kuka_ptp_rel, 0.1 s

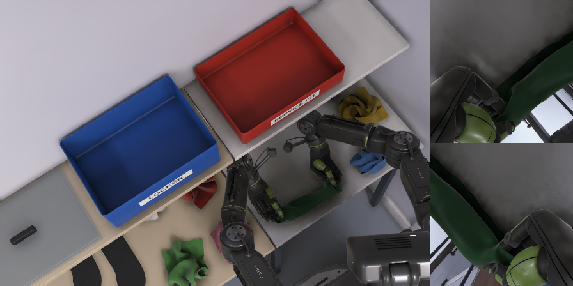R joints 60 26 -77 58 94 -108 29, 381 -173 42, -98 0 -21, 21 14 -97, 0, tips 16 35 123, 22 49 125, 3 44 124, -12 47 121, -28 49 109. L joints 71 1 -102 37 116 -98 30, 394 21 43, -98 0 -20, -20 14 97, 0, tips 17 -34 123, 22 -49 125, 3 -45 125, -13 -47 122, -28 -49 109. Torso joints 428. Base. Camera -11 321 1932, 36 -13 -92, -55 -83 -10

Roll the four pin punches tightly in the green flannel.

L: PTP_REL {A1 0.02, A2 0.16, A3 0.02, A4 0.26, A5 -0.01, A6 0.05, A7 0.09}
